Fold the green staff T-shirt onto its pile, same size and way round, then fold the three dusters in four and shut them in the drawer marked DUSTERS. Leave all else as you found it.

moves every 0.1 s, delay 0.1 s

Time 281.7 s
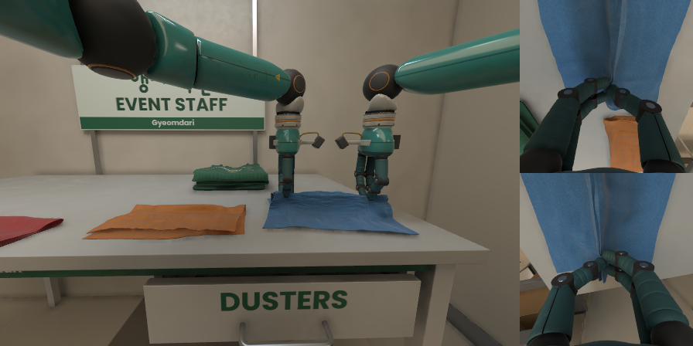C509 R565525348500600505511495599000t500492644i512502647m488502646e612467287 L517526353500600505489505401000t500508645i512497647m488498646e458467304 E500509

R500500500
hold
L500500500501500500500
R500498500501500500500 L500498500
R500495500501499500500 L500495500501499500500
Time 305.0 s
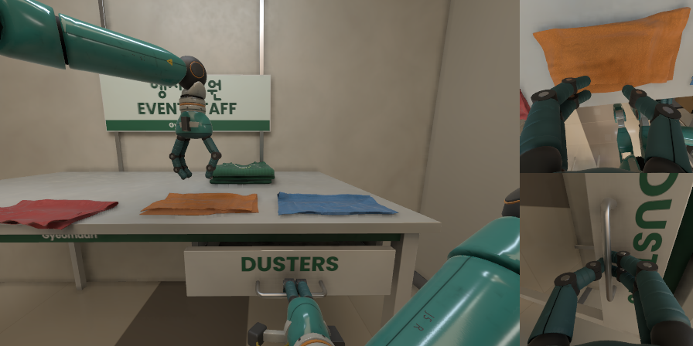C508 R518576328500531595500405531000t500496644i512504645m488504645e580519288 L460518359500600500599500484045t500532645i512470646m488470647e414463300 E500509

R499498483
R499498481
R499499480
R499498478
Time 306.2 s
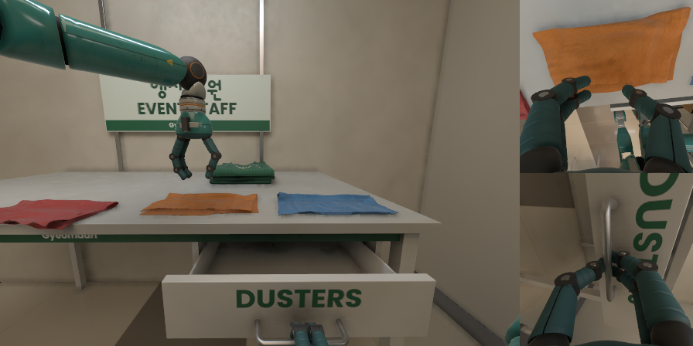C508 R518577304500531595500405531000t500497644i512504645m488504645e582532277 L460518359500600500599500484045t500532645i512470646m488470647e414463300 E500509

R499499474m500483491e505517478
R499498474e505516477
R499498476e505516477
R499498479e503513480
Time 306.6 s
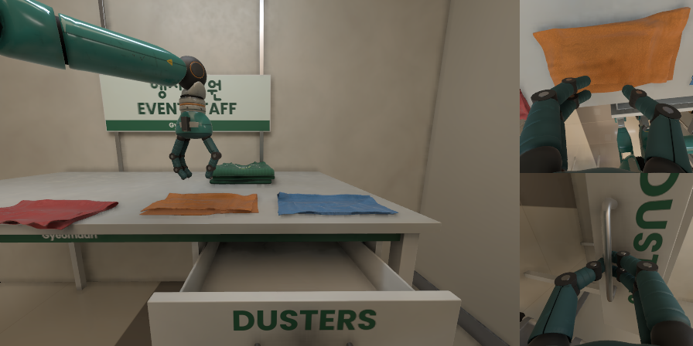C508 R518576296500531595500405531000t500497643i512504645m488503645e584538268 L460518359500600500599500484045t500532645i512470646m488470647e414463300 E500509

R499498481e502510483
R499498484e502508485
R499499486e502507487
R499499490500500500500e501505492
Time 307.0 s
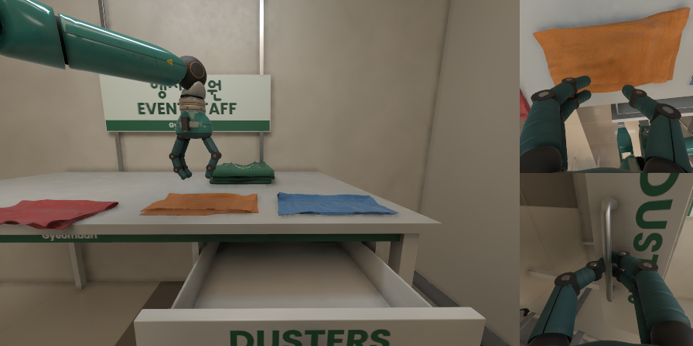C508 R518577290500531595500405531000t500497643i512504645m488503645e586542262 L460518359500600500599500484045t500532645i512470646m488470647e414463300 E500509

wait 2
Rt500519488m500482490
hold
R499498493
R500498490e502505489
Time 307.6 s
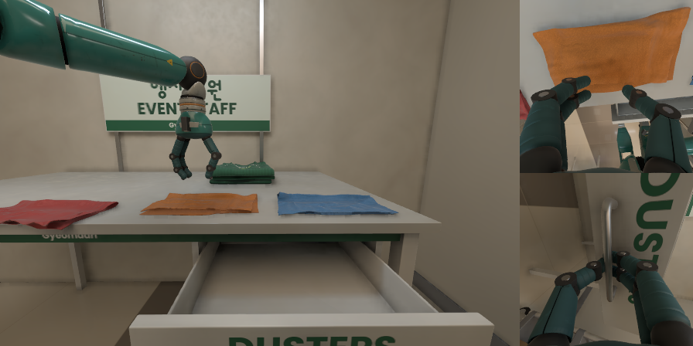C508 R518577289500531595499405531000t500497643i512504645m488503645e586542261 L460518359500600500599500484045t500532645i512470646m488470647e414463300 E500509

R500498486e503508484
R500498483501500500500e502508483
R499499480502499500500e503509479
R499499478e505509475
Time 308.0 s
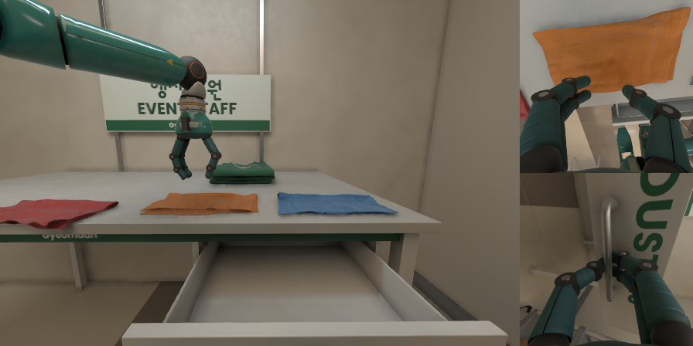C508 R518576284500530595499405530000t500497643i512503645m488503645e587545254 L460518359500600500599500484045t500532645i512470646m488470647e414463300 E500509

R499498476501498501500e506509472
R500498475501498501500e507508471
R500499476501498500500e507507471
R499499477501497500500e507505472
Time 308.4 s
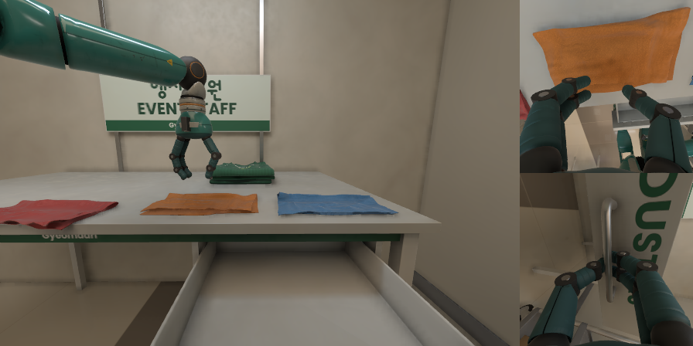C508 R518576276498529596499404529000t500497643i512503645m488503645e590548243 L460518359500600500599500484045t500532645i512470646m488470647e414463300 E500509

R499499478501497500500e508504472
R500498479501497500500e508503473
R499498481501497501500e506502477
R499498484501498501500i500485492m500484491e505501482
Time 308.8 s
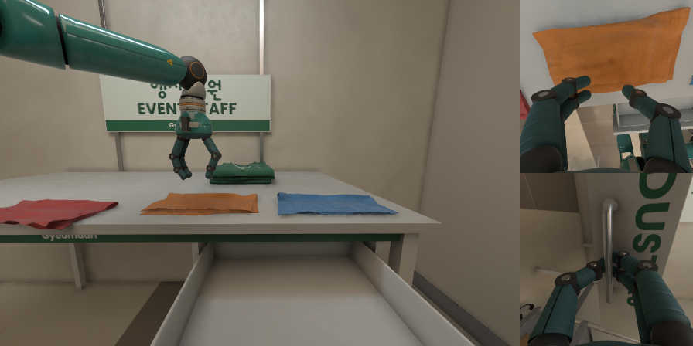C508 R518576269494527596498404527000t500497643i512503645m488502645e593550233 L460518359500600500599500484045t500532645i512470646m488470647e414463300 E500509

R499498489
R499499493500499500500
hold
R499498496
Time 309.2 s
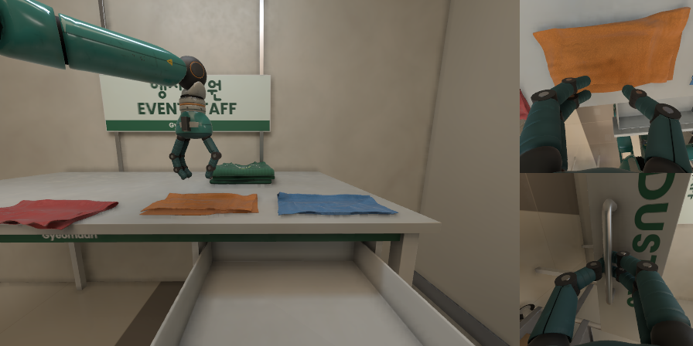C508 R519576267493527596498404527000t500497643i512504645m488502645e594550231 L460518359500600500599500484045t500532645i512470646m488470647e414463300 E500509

R499498495
R499498493500499500500e502500493
R499499489501498500500e504500488
R499499487501497501500e505499485
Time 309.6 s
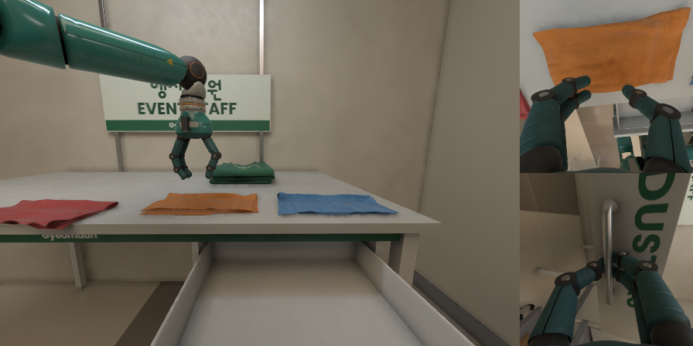C508 R519576265492526596497404526000t500497643i512504645m488502645e594550229 L460518359500600500599500484045t500532645i512470646m488470647e414463300 E500509

R499498486e505499486
R499498486500498500500e503499489
R499498487501497500500
R499498490
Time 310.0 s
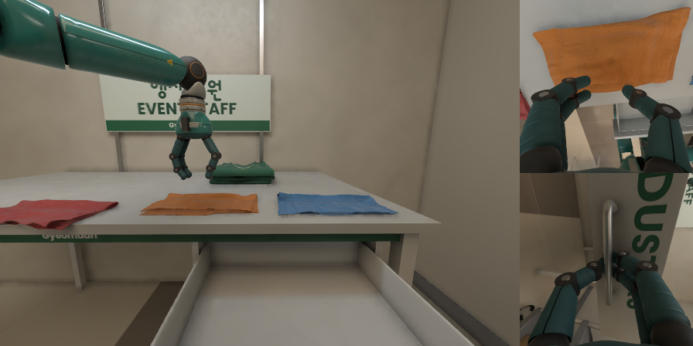C508 R519576261489525596497403525000t500497643i512504645m488502645e596549225 L460518359500600500599500484045t500532645i512470646m488470647e414463300 E500509

hold
Rt500519489i500484492
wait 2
R499499493500499500500
R499499489500498500500t500520488i500484491
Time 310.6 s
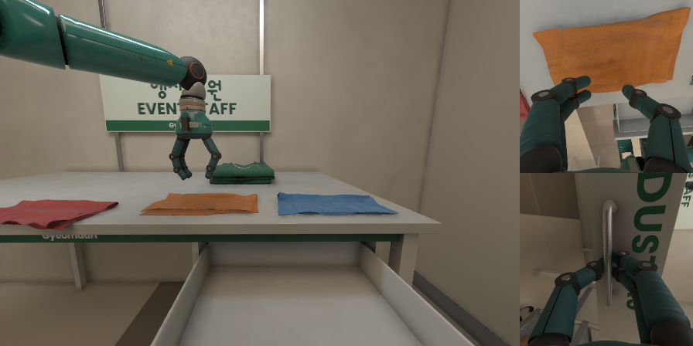C508 R519576260488525596497403525000t500497644i512504645m488502645e596549224 L460518359500600500599500484045t500532645i512470646m488470647e414463300 E500509

R499498487500497500500
R499498486500497500500
R499498487501497501500
R499498488501497501500
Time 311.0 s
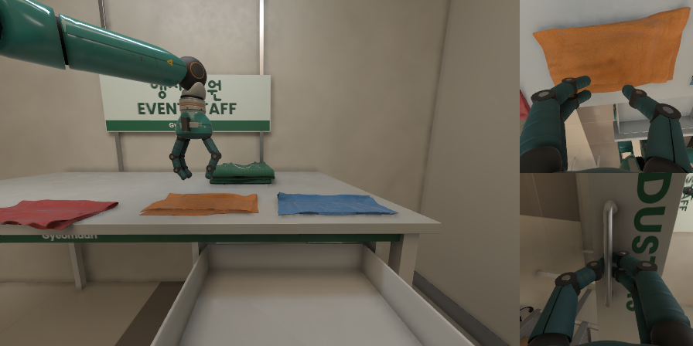C508 R519576257485524596496403524000t500497644i512504645m488502645e597549223 L460518359500600500599500484045t500532645i512470646m488470647e414463300 E500509

R499499489
Rt500521486
hold
hold
R499498495
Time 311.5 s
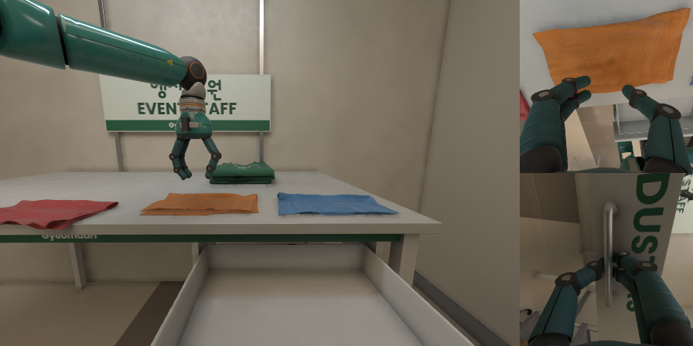C508 R519576257484524596496403523000t500497644i512504646m488502645e598548223 L460518359500600500599500484045t500532645i512470646m488470647e414463299 E500509

R499498499499500500500t500516491i500487493m500488494
R499498499t500506497i500496498m500496498
Rt500499500i500501500m500501500
R499499498500500500500t500498500i500503501m500502500
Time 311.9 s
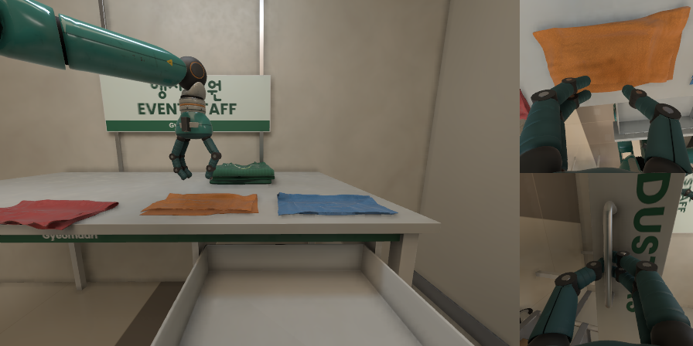C508 R518576257484524596496403524000t500496644i512504646m488503645e598548223 L460518359500600500599500484045t500532645i512470646m488470647e414463300 E500509

R499499499t500497500i500504501m500503500
Rt500496500i500505500m500504500
Rt500493501i500507500m500508501
Rt500492501m500508501
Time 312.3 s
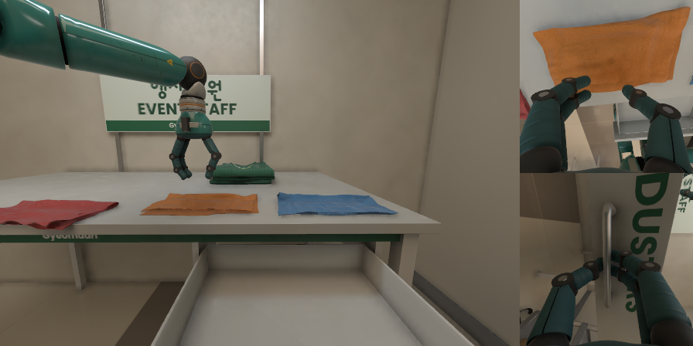C508 R518576257484524596496403524000t500491644i512510646m488507645e598549223 L460518359500600500599500484045t500532645i512470646m488470647e414463300 E500509

hold
Rm500504501
Rt500496500i500504500m500505500
Rt500496500i500505500m500505500
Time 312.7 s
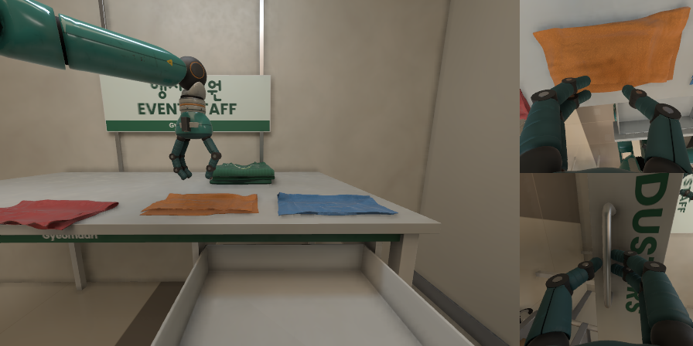C508 R518576257484524596496403524012t500485645i512514646m488514646e598549223 L460518359500600500599500484045t500532645i512470646m488470647e414463300 E500509

R500500499t500496500m500504500
hold
Rt500495500i500504500m500505500
Ri500504500
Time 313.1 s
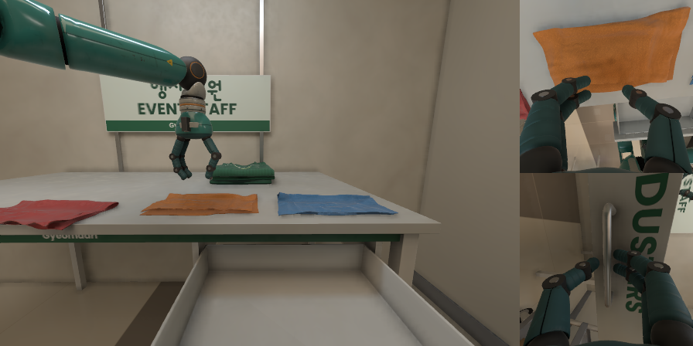C508 R518576257484524596496403524021t500480645i512518646m488518646e598549223 L460518359500600500599500484045t500532645i512470646m488470647e414463300 E500509

R500500499t500496500i500504500m500505500
Rt500495500i500506500m500506500
R501499498
R501499496t500495500i500506500m500505500
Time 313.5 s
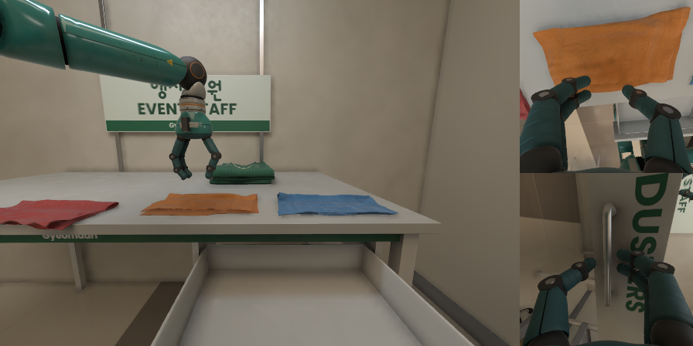C508 R518576256484524596496403524033t500475645i512524646m488525646e598549223 L460518359500600500599500484045t500532645i512470646m488470647e414463300 E500509

R501499495
R502498494500497500500i500502500e504498503
R504497493500495500500e509496507
R505498493501494500500
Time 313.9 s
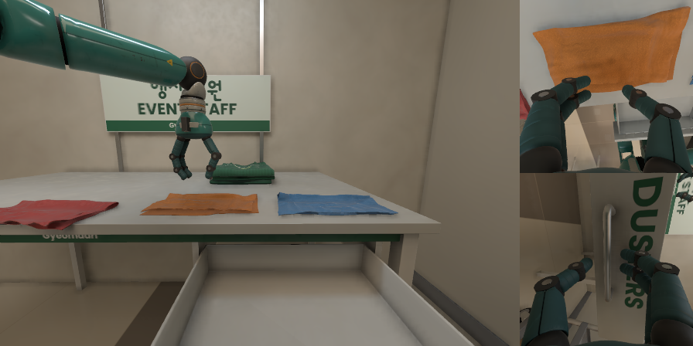C508 R519575254481525595495403524039t500471645i512528646m488528646e600548223 L460518359500600500599500484045t500532645i512470646m488470647e414463300 E500509

R506498493501494500500
R507497492502493501500
R507496491502493501500
R507496492502493500500
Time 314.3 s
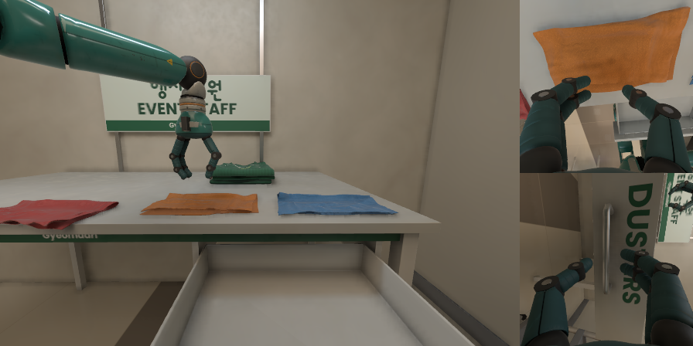C508 R522574250471522593494402521039t500471645i512528646m488528646e605544225 L460518359500600500599500484045t500532645i512470646m488470647e414463300 E500509

R506497494501494500500
R504498496
hold
hold
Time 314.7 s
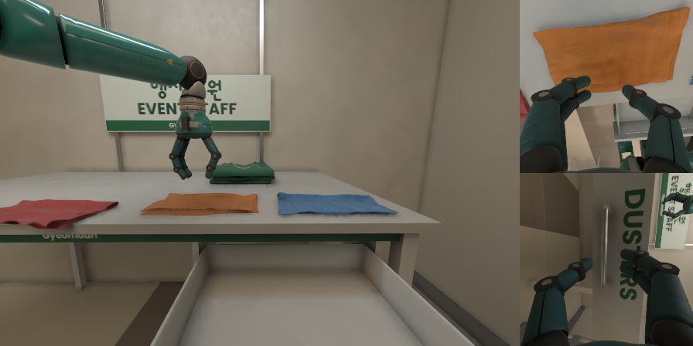C508 R524573248466521592493402520039t500471645i512528646m488528646e608542226 L460518359500600500599500484045t500532645i512470646m488470647e414463300 E500509

hold
R500498501501500500500e504495487 L500496500
R499490502e512482463 L500487500501500500500e501494498
R500482502501500500500e514469448 L500477500e503487497
R501477501e510463446 L500473500501500500500e505481495
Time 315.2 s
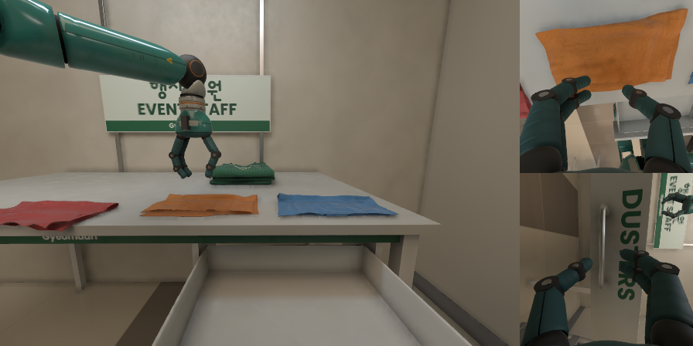C508 R523570249467520592493402519039t500471645i512528646m488528646e612536213 L460514359500600501599500484045t500532645i512470646m488470647e415460299 E500509

R501477500e505464451 L500476500e507479495
R500481498e500467457 L500484500e508481495
R500489497e497475461 L501494500499500500500e508489496
R500498497499500500500e497486471 L500503500499500500500e505499499
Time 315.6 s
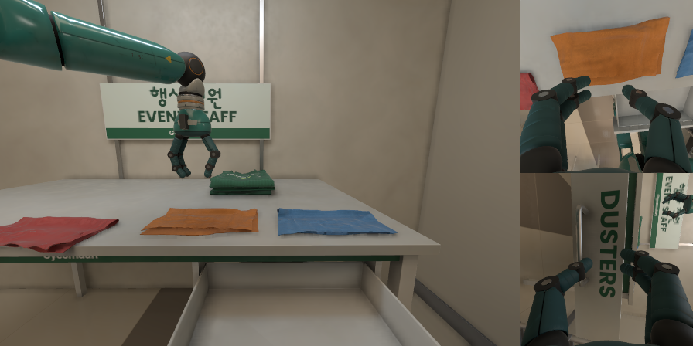C509 R523571248468520593493402518039t500471645i512528646m488528646e611532192 L460514359500600502599500483045t500532645i512470646m488470647e418462297 E500509

Re499496486
R500499500 L500500500500500500500
hold
hold
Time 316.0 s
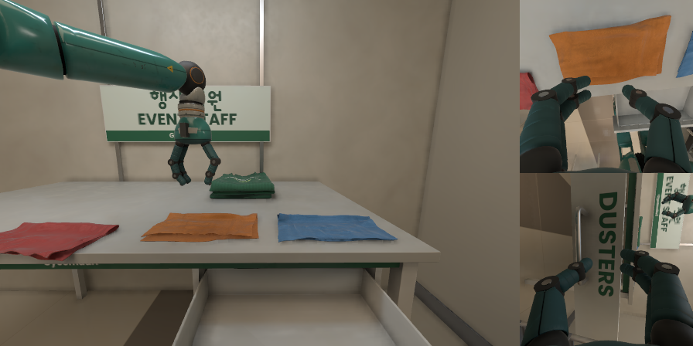C508 R525577246467521592493402519039t500471645i512528646m488528646e614537187 L462522356500600500599500484045t500532645i512470646m488470647e420470294 E500509

R500495501
R501489502501500501500
R502483504503501501500
R502479505504502501500
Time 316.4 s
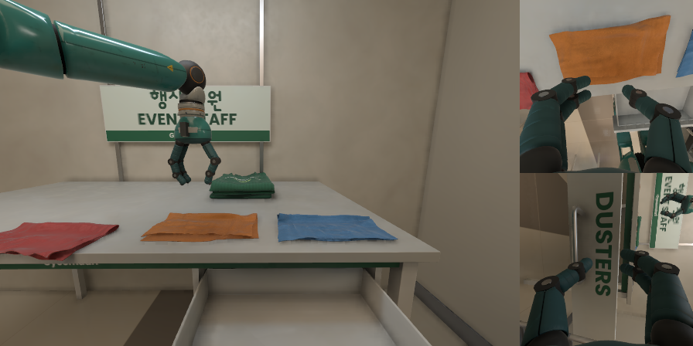C508 R526574246467519592493402518039t500471645i512528646m488528646e615536187 L462522356500600500599500484045t500532645i512470646m488470647e420469294 E500509

R501477506504502502500
R501477507504502502500
R502477508504502501500
R502478509504501501500
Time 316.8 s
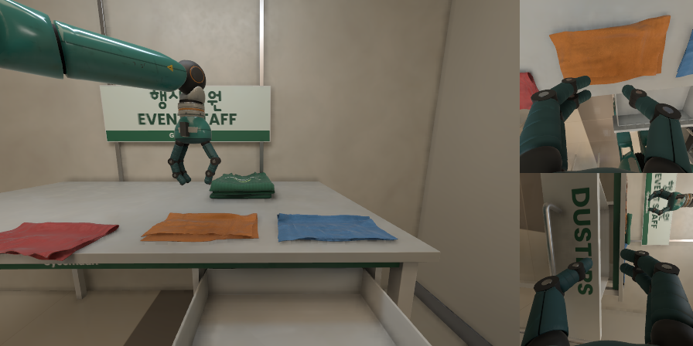C508 R526564249469513594496401513039t500471645i512528646m488528646e616535187 L462522356500600501599500484045t500532645i512470646m488470647e420469294 E500509

R501483508503501501500
R500488506502501501500
R500494503
R500497501501500500500
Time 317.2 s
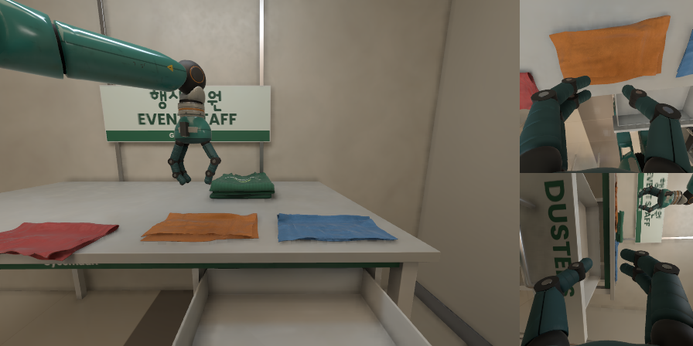C508 R527557252470510595498400509039t500471645i512528646m488528646e616535187 L462522356500600501599500484045t500532645i512470646m488470647e420469294 E500509

hold
hold
hold
B503505500
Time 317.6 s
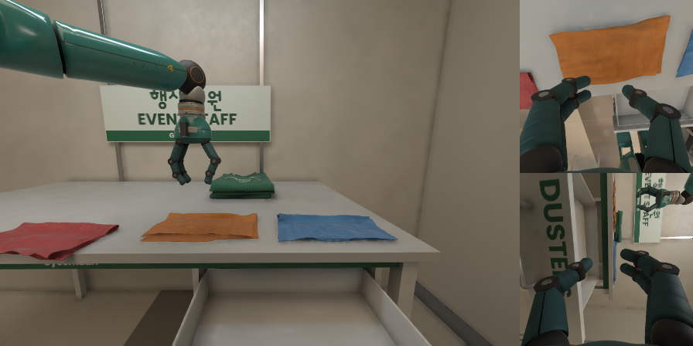C508 R527557252470509595497400508039t500471645i512528646m488528646e616535187 L462522356500600501599500484045t500532645i512470646m488470647e420469294 E500509

B507513500
B512521500
B515526500
B515527500
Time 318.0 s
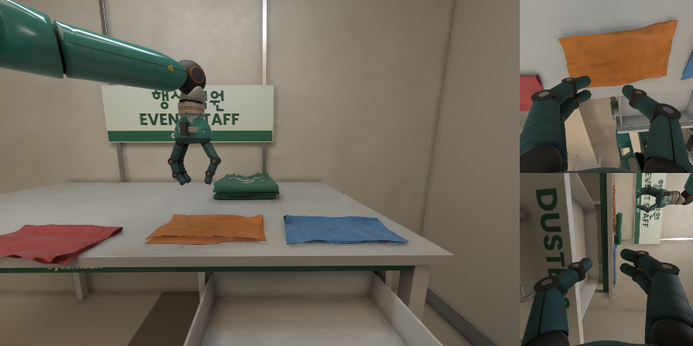C509 R517555256470509595497400509039t500471645i512528646m488528646e608533189 L453520360500600501599500484045t500532645i512470646m488470647e412467297 E500509

B513524499
B509517499
B504508500
hold
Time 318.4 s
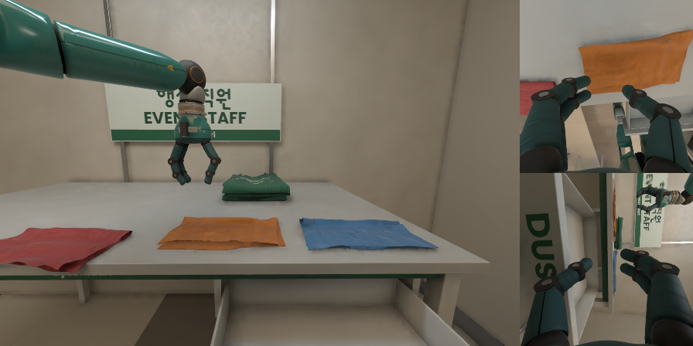C509 R524553254471509595497400509039t500471645i512528646m488528646e613531188 L460519358501600500599500483045t500532645i512470646m488470647e418466297 E500509

hold
hold
hold
hold
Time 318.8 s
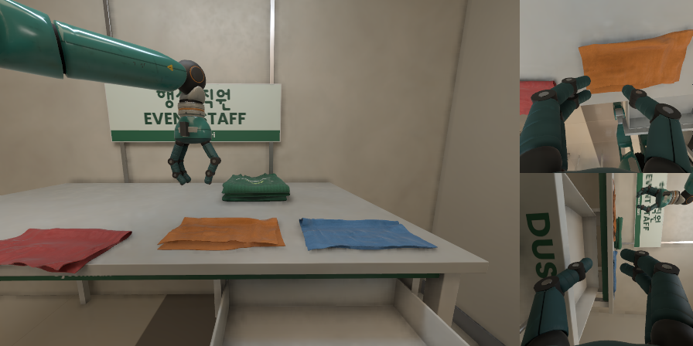C509 R524553254471509595497400509039t500471645i512528646m488528646e613531188 L460518358500600501599500483045t500532645i512470646m488470647e418466297 E500509

hold
R500500500
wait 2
R501500505
R501499509
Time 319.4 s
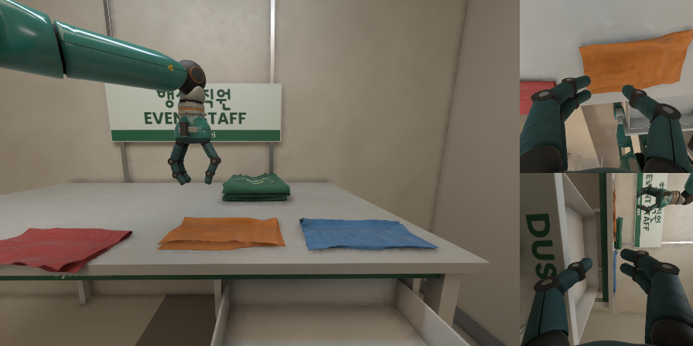C509 R524553254471509595498400509039t500471645i512528646m488528646e614531188 L461518358500600501599500483045t500532645i512470646m488470647e418466297 E500509

R502499513499501500500
R502499517
R503498521500501500500
R504497524500502500500
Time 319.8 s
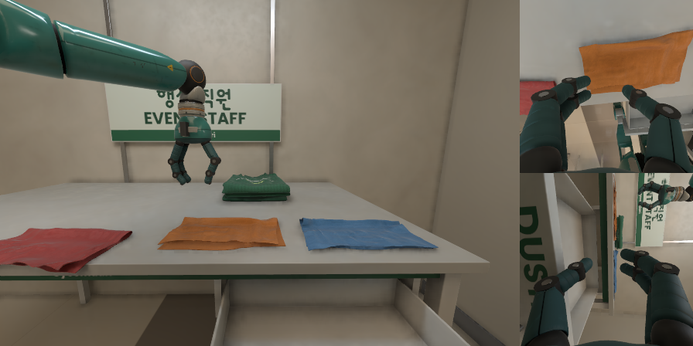C509 R525553260472510596498400509039t500471645i512528646m488528646e614532191 L461518358500600501599500483045t500532645i512470646m488470647e418466297 E500509

R505497527499502499500
R506496530499502499500
R507495533499502500500e503504521
R508494536498502500500e503503525
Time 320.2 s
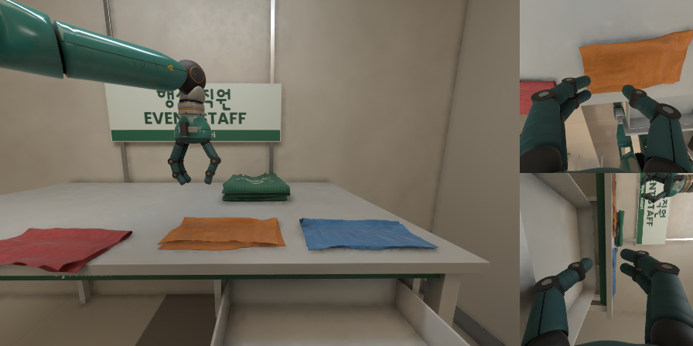C509 R528551272475511596497401510039t500471645i512528646m488528646e614534198 L461518358500600501599500483045t500532645i512470646m488470647e418466297 E500509

R511493541495502499500e506500528
R513491544492501498500e509497534
R515489545490500497500e512492542
R517488546488500497500e514486547
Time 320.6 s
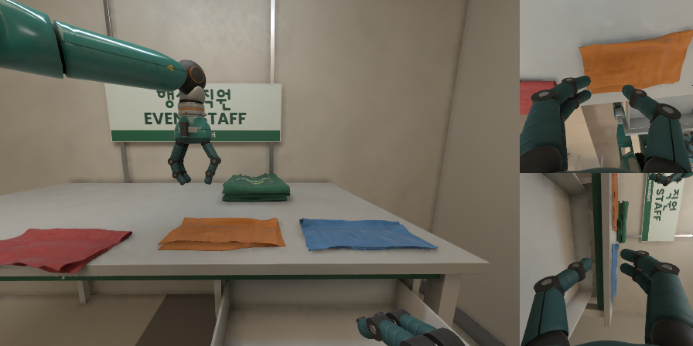C509 R533548290477519595496402519039t500471645i512528646m488528646e618533213 L461519358500600500599500483045t500532645i512470646m488470647e418466297 E500509

R517487544488500497500e515481549
R516487540488500497500e514476549
R515488536487498493500e514469548
R514488533488496489500e513462547
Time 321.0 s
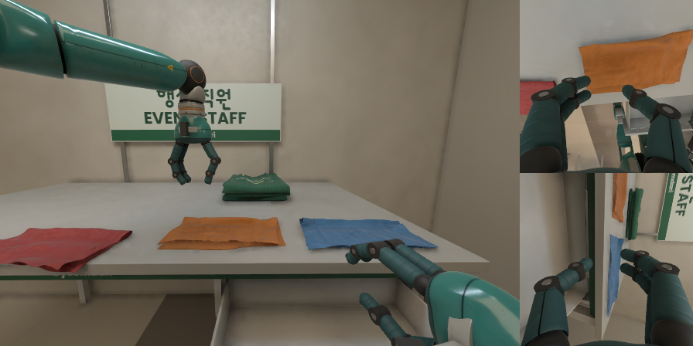C509 R540542309478536590490407535039t500471645i512528646m488528646e624522234 L461518358500600500599500483045t500532645i512470646m488470647e418465297 E500509

R513489530488494487500
R512489529487494487500
R512488528487494486500
R511489526488493486500
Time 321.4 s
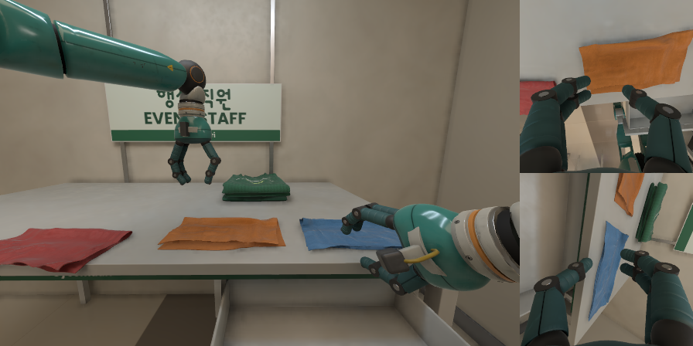C509 R545538321479556580469418549039t500471645i512528646m488528646e628504251 L461518358500600501599500483045t500532645i512470646m488470647e418466297 E500509

R510490524488493487500
R510491522488493487500
R509492520488493486500
R508494518488493486500
